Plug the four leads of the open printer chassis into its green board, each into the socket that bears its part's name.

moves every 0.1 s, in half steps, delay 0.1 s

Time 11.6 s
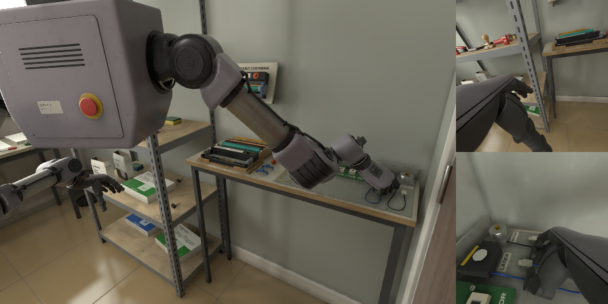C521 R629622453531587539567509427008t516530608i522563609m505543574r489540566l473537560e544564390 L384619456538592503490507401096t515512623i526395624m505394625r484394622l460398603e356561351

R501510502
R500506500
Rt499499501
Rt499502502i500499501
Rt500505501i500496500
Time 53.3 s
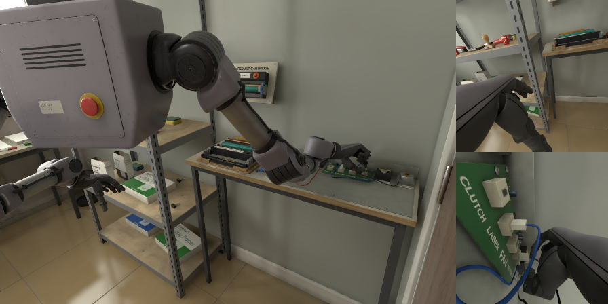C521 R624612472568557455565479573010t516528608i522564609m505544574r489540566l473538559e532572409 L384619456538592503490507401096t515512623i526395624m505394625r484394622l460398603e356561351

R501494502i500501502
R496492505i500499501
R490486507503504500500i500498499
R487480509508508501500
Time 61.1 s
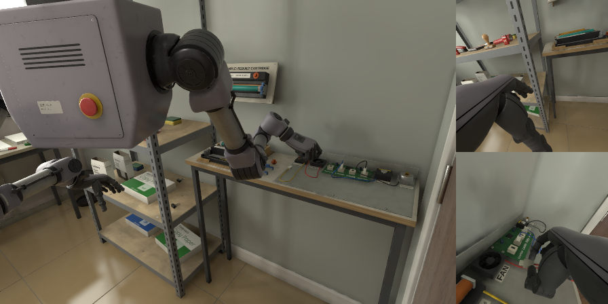C521 R577607491533594511579479442002t515533608i522557610m505545562r488543555l472541551e509578425 L384619456538592502490507401096t515512623i526395624m505394625r484394622l460398603e356561351

R516464498470478497500
R519468496470478497500
R528474494469476495500
R537482493469476495500
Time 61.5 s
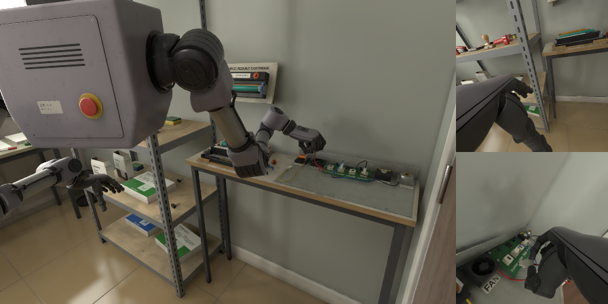C521 R582599489535594495586466463002t515533608i522557610m505545562r488543555l472541551e512576426 L384619456538592502490507401096t515512623i526395624m505394625r484394622l460398603e356561351

R543488491470478497500
R546492491470478497500
R547494490472478496500
R549494489471478494500
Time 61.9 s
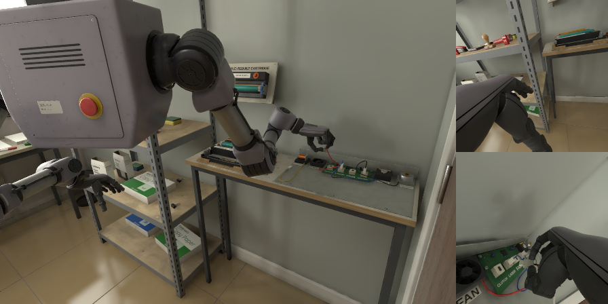C521 R591597487539590480590458488002t515533608i522557610m505545562r488543555l472541551e517575425 L384619456538592502490507401096t515512623i526395624m505394625r484394622l460398603e356561351

R549496489469478495500
R547496490470476497500
R547494490472476496500
R547498490469476495500i499491495
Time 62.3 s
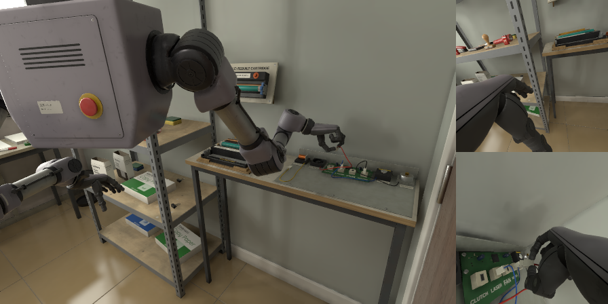C521 R602595484547583468588455513002t515533608i522557610m505545562r488543555l472541551e522573423 L384619456538592502490507401096t515512623i526395624m505394625r484394622l460398603e356561351

R543502491470478497500
R532508493472478496500t502511495i499489493
R525516494472476496500t502509496i499491494
R518524497470476497500t502511495i499489493
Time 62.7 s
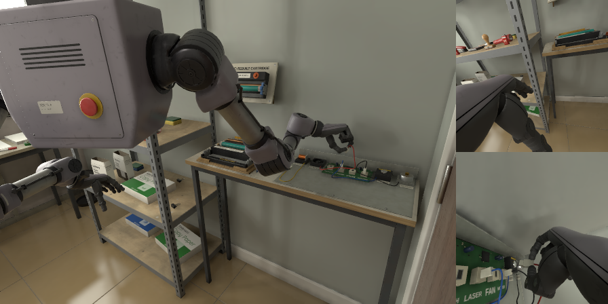C521 R611596482555573459583458538002t515533608i522557610m505545562r488543555l472541551e527572420 L384619456538592502490507401096t515512623i526395624m505394625r484394622l460398603e356561351

R516528498469478495500t502509496i499491494
R514530499471478494500i499491495
R513530498470476497500
R514528495473478497500
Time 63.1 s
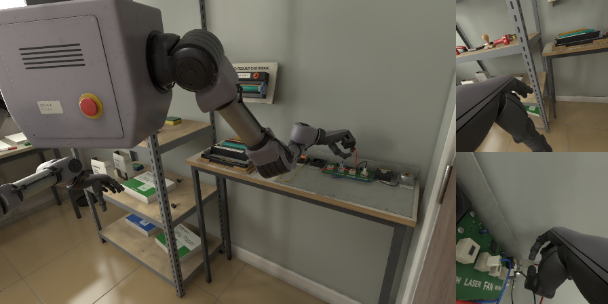C521 R615601482565561454573467560002t515533608i522557610m505545562r488543555l472541551e527572418 L384619456538592502490507401096t515512623i526395624m505394625r484394622l460398603e356561351

R512530496475480496500
R509530498480484497500
R504528499487490499500
R503522500493494500500
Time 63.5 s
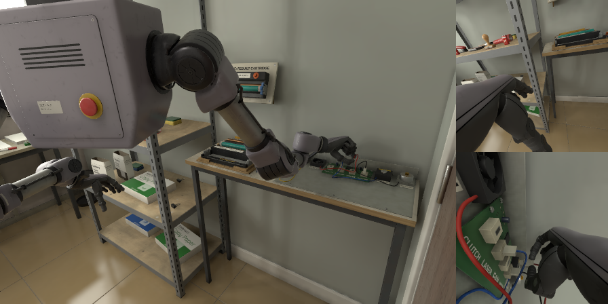C521 R617607481572551453564477574002t515533608i522557610m505545562r488543555l472541551e527573416 L384619456538592502490507401096t515512623i526395624m505394625r484394622l460398603e356561351

R503516500
R500508500
R500504500
hold
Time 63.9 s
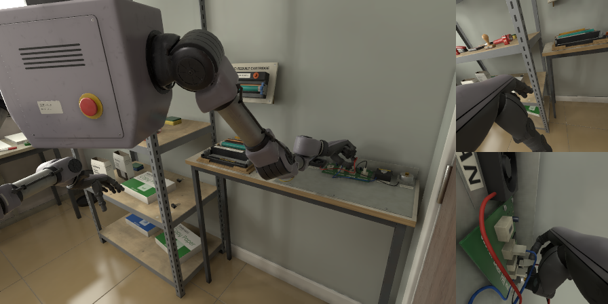C521 R618610481573550454562479575002t515533608i522557610m505545562r488543555l472541551e527573417 L384619456538592502490507401096t515512623i526395624m505394625r484394622l460398603e356561351

hold
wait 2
R500502500503500498500
R499506498506500495500
R497508500
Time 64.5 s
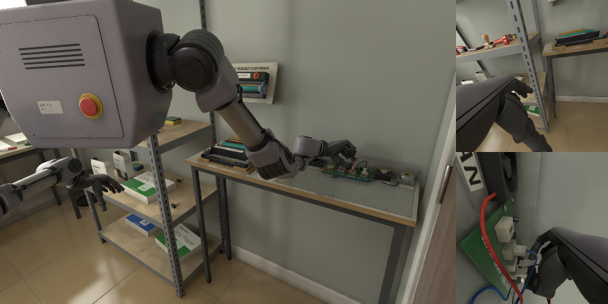C521 R618610481573550454562478575002t515533608i522557610m505545562r488543555l472541551e527573417 L384619456538592502490507401096t515512623i526395624m505394625r484394622l460398603e356561351

R499506498
R500506500
R502508499
R499510498503500500500
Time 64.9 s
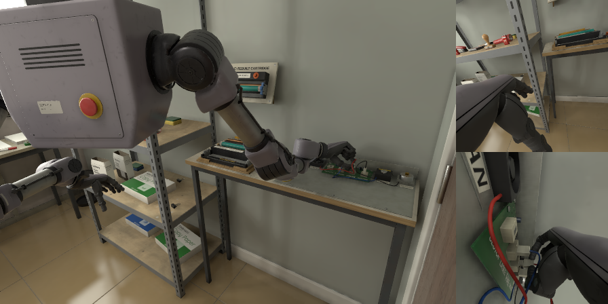C521 R618612481574550455562476575002t515533608i522557610m505545562r488543555l472541551e527573417 L384619456538592502490507401096t515512623i526395624m505394625r484394622l460398603e356561351

R498510497506500501500t502510496i499489494
Rt503512495i499487493
R499506496t504514494i499486491
Rt504516492i499484489
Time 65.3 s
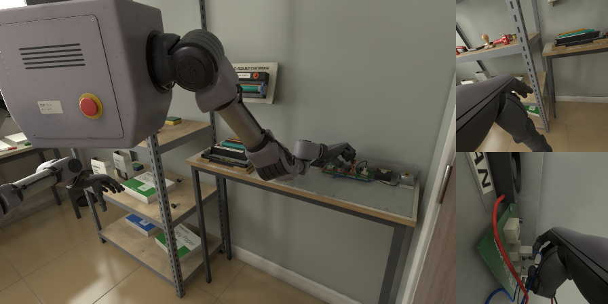C521 R617613481574551456562474574002t514534608i522557610m505545562r488543555l472541551e527573416 L384619456538592502490507401096t515512623i526395624m505394625r484394622l460398603e356561351

Rt504518491i498482488
Rt505520490i499481486
hold
hold
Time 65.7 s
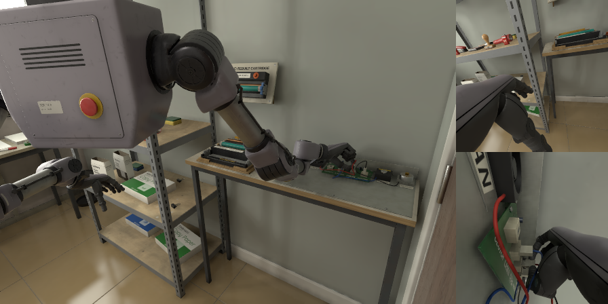C521 R618613481574551456562474574002t513534608i522557610m505545562r488543555l472541551e527573416 L384619456538592502490507401096t515512623i526395624m505394625r484394622l460398603e356561351

hold
R498504497502500499500
R496506498503500498500t506526484i498475480m500500501
Rt507527483i498474478
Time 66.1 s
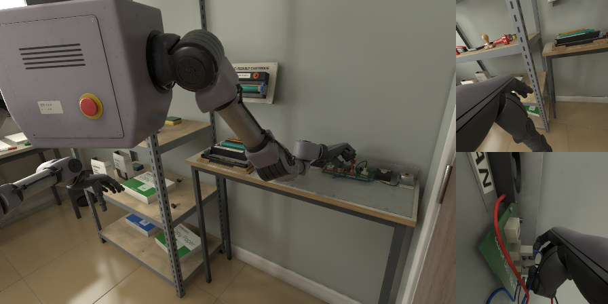C521 R617613481574551457562473574001t513534608i522557610m505545562r488543555l472541551e527573416 L384619456538592502490507401096t515512623i526395624m505394625r484394622l460398603e356561351

R498506497
R496508495501502502500t508527483
R496512495503502500500
R495514494503500500500
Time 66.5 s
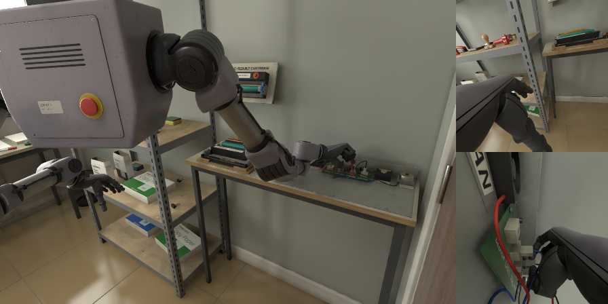C521 R617613481574552457562471573001t512535608i522557610m505545563r488543555l472541551e526573416 L384619456538592502490507401096t515512623i526395624m505394625r484394622l460398603e356561351

R494516495
R495514494501500502500
R495516494504500502500
hold
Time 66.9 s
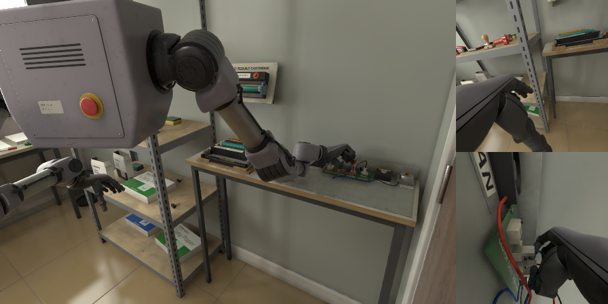C521 R617614481574553459562470572001t511535607i522557611m505545563r488543555l472541551e526574415 L384619456538592503490507401096t515512623i526395624m505394625r484394622l460398603e356561351

hold
hold
hold
hold
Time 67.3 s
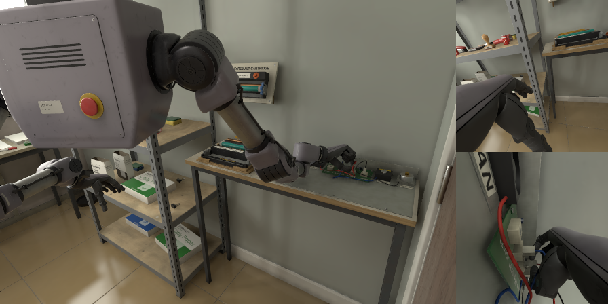C521 R617614480574553459562469572001t510536607i522557611m505545563r488543555l472541551e526574415 L384619456538592503490507401096t515512623i526395624m505394625r484394622l460398603e356561351

hold
R496508495t509525484i498474478r500500501l500500501
R499504498t508517491i499482487m500499504r500498504l500498503
R500500500t506504498i500496496m500498508r500497507l501498506
R500498500t505500501i500501499m500500507r500499506l501497506
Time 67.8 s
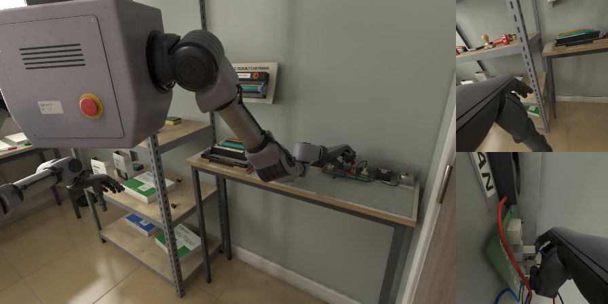C521 R617614480574554459562469572000t510535607i522557611m505544565r488542558l472539553e526574415 L384619456538592502490507401096t515512623i526395624m505394625r484394622l460398603e356561351

Rt505496501i500505499m500500506r500499506l500499506
Rt504495501i501506499m500500504r500499505
Rt503495500r500499503
Rt501498500i500501500
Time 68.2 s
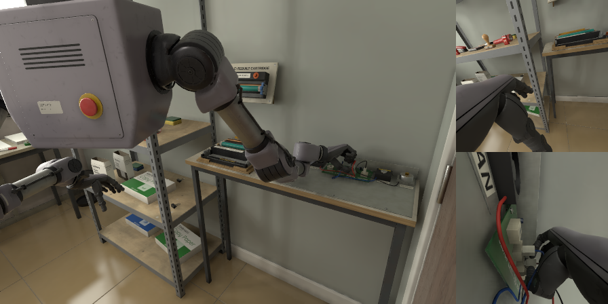C521 R617614480574553459562469572007t516531609i522563609m505543573r489540566l473538559e527574415 L384619456538592502490507401096t515512623i526395624m505394625r484394622l460398603e356561351

Rt499500500m500500501
R502498499t499499500i500500501
R502490499497500502500t499499500
R500484500495502506500i500501500
R499480498496502508500
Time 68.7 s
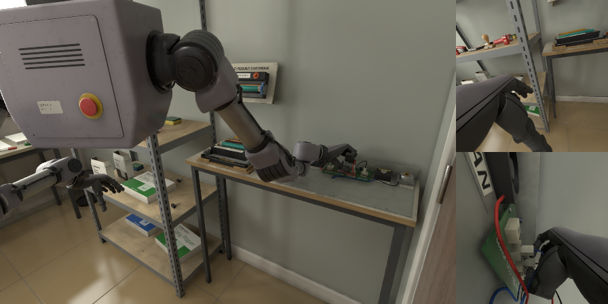C521 R617613480574554459562470573009t516529608i522563610m505543574r489540566l473538560e527573415 L384619456538592502490507401096t515512623i526395624m505394625r484394622l460398603e356561351

R496480495496502508500
R493488488494502509500
R489496486496502508500
R492504489498500504500
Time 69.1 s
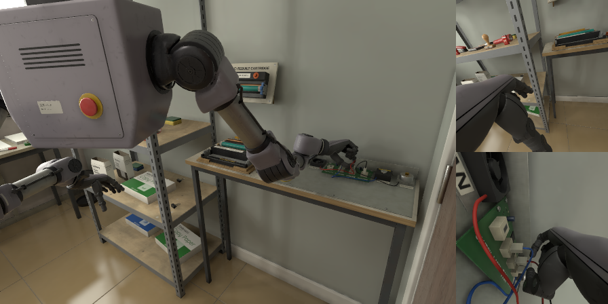C521 R616610479569557456565477572009t516529608i522564609m505543574r489540566l473538560e528574413 L384619456538592502490507401096t515512623i526395624m505394625r484394622l460398603e356561351

R496508495498500501500
R500510497
R499514498
R496518495
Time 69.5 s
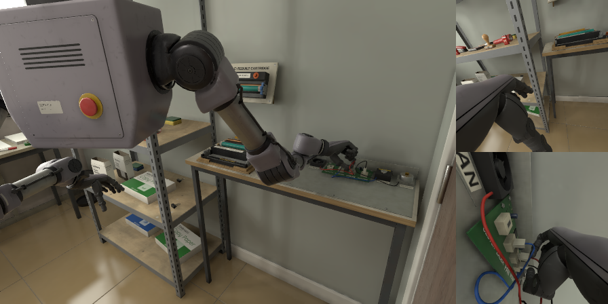C521 R615610477568557455566479573009t516529608i522563609m505543574r489540566l473538560e527574412 L384619456538592502490507401096t515512623i526395624m505394625r484394622l460398603e356561351

R495524494
R494528489i500501502
R493530488i500502504
R493530488
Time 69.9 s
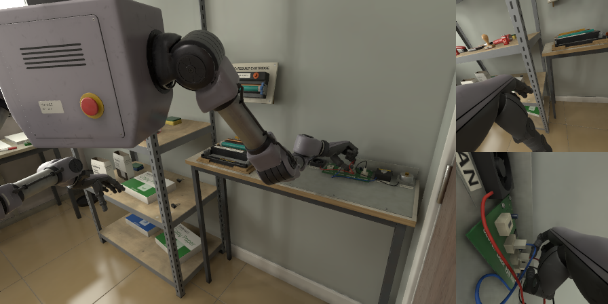C521 R616611478569557456565478572009t516529608i522563607m505543574r489540566l473538560e527574412 L385619456538592503490507401096t515512623i526395624m505394625r484394622l460398603e356561351

Ri500502504
hold
Ri500501504
Rt500498500i500503504
R494516492i500504504
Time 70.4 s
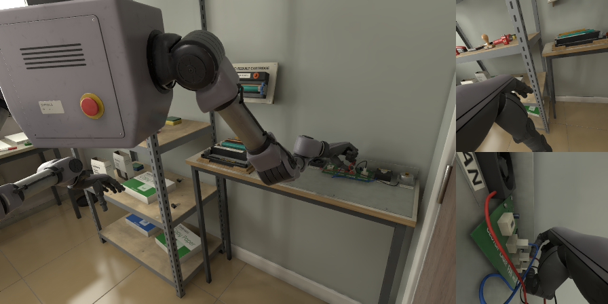C521 R616612478569557456565477572010t516529608i522564609m505543574r489540566l473538560e527574412 L384619456538592503490507401096t515512623i526395624m505394625r484394622l460398603e356561351

R496510495
R500502497i500504504
R503498500t500501500i500501502
R501494502t500505499i500496499m500500499r500500499l500500499
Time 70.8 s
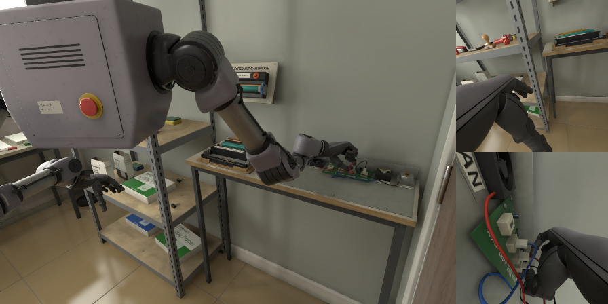C521 R616611478568558455565479573012t516527608i523566611m505543574r489540566l473538560e527574412 L384619456538592502490507401096t515512623i526395624m505394625r484394622l460398603e356561351

R498492504t500502500i500498499m500501500r500501500l500499500
R493486508503502500500i500498498m500501500r500500501
R487480509508506501500m500500501r500500501
R484474509515512504500m500499500
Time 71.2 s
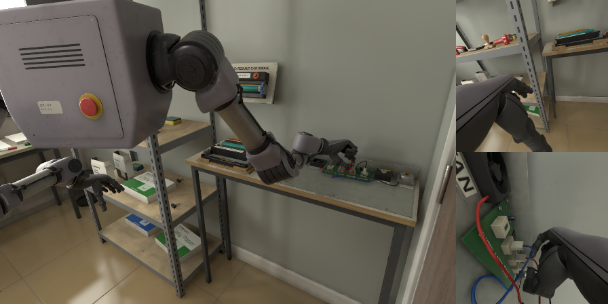C521 R615609479568559455566478571009t516529608i522563610m505544574r489540566l473537560e527574413 L384619456538592502490507401096t515512623i526395624m505394625r484394622l460398603e356561351

R487472509521518505500
R489468508525520504500l500501500
R489466506528522504500
R487462502530524503500
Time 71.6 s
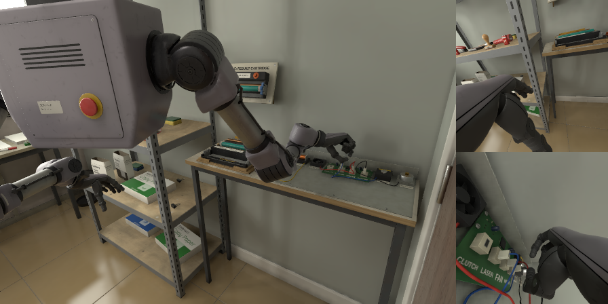C521 R611603481560568457576469558009t515529608i522563609m505543574r489540566l473537560e527574414 L384619456538592502490507401096t515512623i526395624m505394625r484394622l460398603e356561351

R486460501528524504500
R483462500528522504500
R480466503528522504500
R469478505528524504500
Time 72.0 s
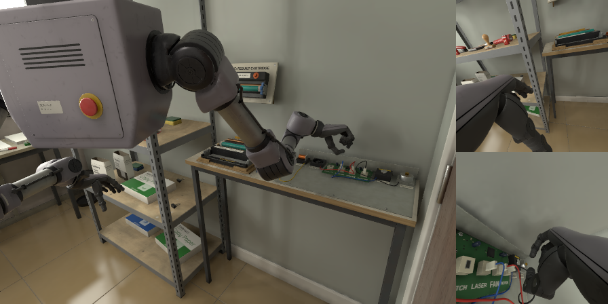C521 R608595481551578464585462536009t515529608i522563609m505543574r489540566l473538560e528573416 L384619456538592502490507401096t515512623i526395624m505394625r484394622l460398603e356561351

R458486511529524506500
R451494514528522504500
R449498515528522504500
R447502516528522504500
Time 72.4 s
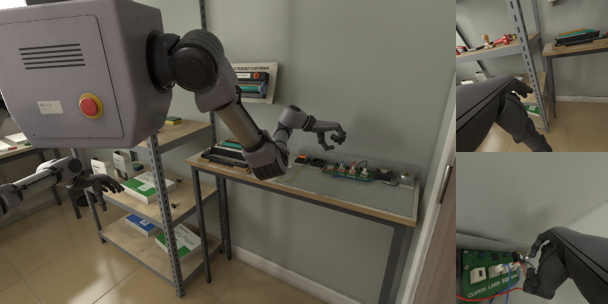C521 R598593484542587475591459512009t515529608i522563609m505543574r489540566l473538560e524574418 L384619456538592502490507401096t515512623i526395624m505394625r484394622l460398603e356561351

R449504515526522505500
R449510515526522505500
R449514515529524506500
R451520514529524506500
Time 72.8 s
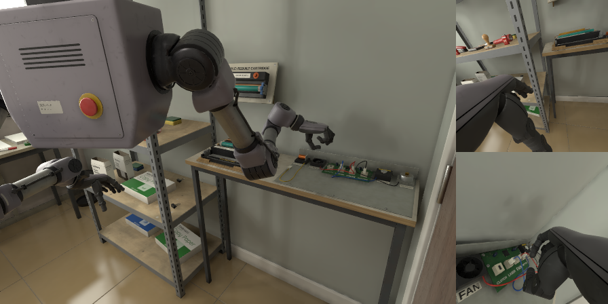C521 R587594488536593487592463488009t515529608i522563609m505543574r489540566l473538560e517576422 L384619456538592502490507401096t515512623i526395624m505394625r484394622l460398603e356561351

R451522514528522504500
R453524514528522504500
R452524513528522504500
R452524513528522504500
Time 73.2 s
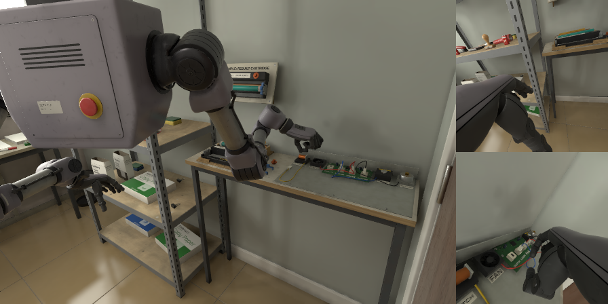C521 R576599491531595502589471465009t515529608i522563609m505543574r489540566l473538560e510578424 L384619456538592502490507401096t515512623i526395624m505394625r484394622l460398603e356561351

R451526514529522506500
R453526514529522506500
R455526513529522506500
R458528511528522504500
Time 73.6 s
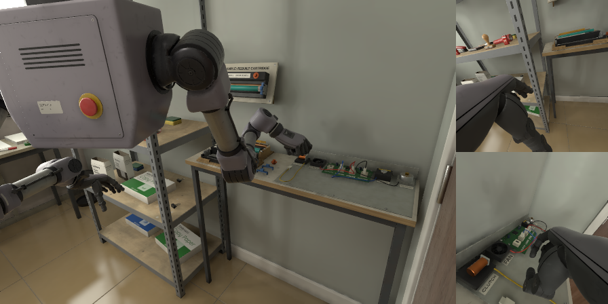C521 R565605495530594518582484446009t515529608i522563609m505543574r489540566l473538560e503580425 L384619456538592502490507401096t515512623i526395624m505394625r484394622l460398603e356561351

R461528511526522505500
R464530512526522505500
R467530512528522504500
R473530507522518503500
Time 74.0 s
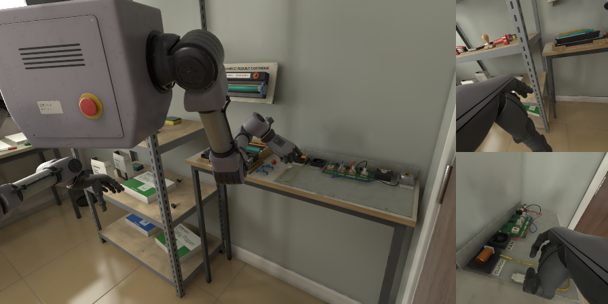C521 R557611498531590532572500431009t515529608i522563609m505543574r489540566l473538560e496581425 L384619456538592502490507401096t515512623i526395624m505394625r484394622l460398603e356561351

R481530504515512504500
R490524503510506503500
R497518502
hold
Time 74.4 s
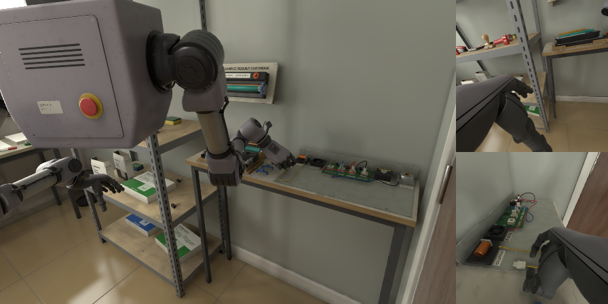C521 R553616499532586539566509426009t515529608i522563609m505543574r489540566l473538560e493582424 L384619456538592502490507401096t515512623i526395624m505394625r484394622l460398603e356561351

R500502500
hold
hold
R504504502
R511510504
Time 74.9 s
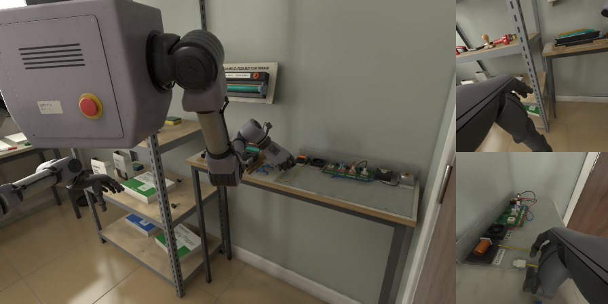C521 R553617499532586539566509426009t515529608i522563609m505543574r489540566l473538560e493582424 L384619456538592502490507401096t515512623i526395624m505394625r484394622l460398603e356561351

R518516507499502498500
R519520509
R513520508
R508518504
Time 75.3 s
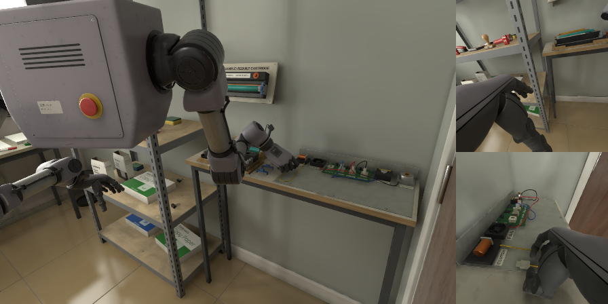C521 R556620501533586538566508425009t515529608i522563609m505543574r489540566l473538560e495581426 L384619456538592502490507401096t515512623i526395624m505394625r484394622l460398603e356561351

R504516502
R501510502
hold
Ri500501501
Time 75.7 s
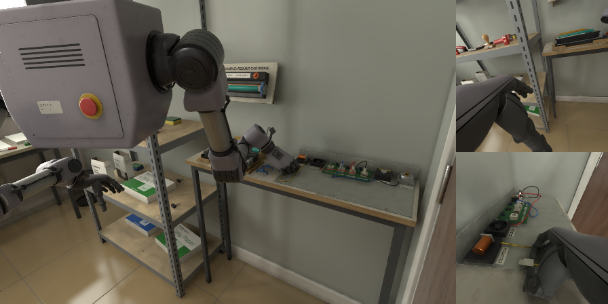C521 R558623501533586538566508425009t515529608i522563609m505543574r489540566l473538560e495580427 L384619456538592502490507401096t515512623i526395624m505394625r484394622l460398603e356561351

Ri500500501
Ri500496501
hold
R498504501i500496501
Ri500496500
Ri500496500
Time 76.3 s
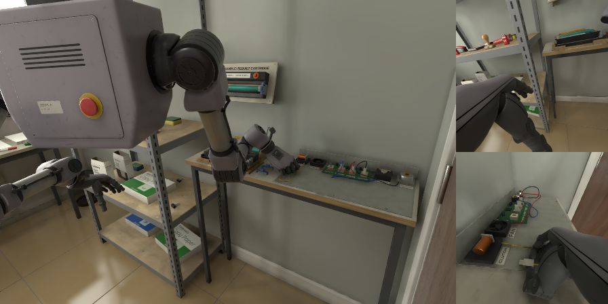C521 R558623501533586538566508425007t515529609i522559609m505543574r489540566l473538560e495580427 L384619456538592502490507401096t515512623i526395624m505394625r484394622l460398603e356561351

Ri500495500
Ri500496501
Rt500502500i500500501
Rt501507498i500497498m500500499r500500499l500500499
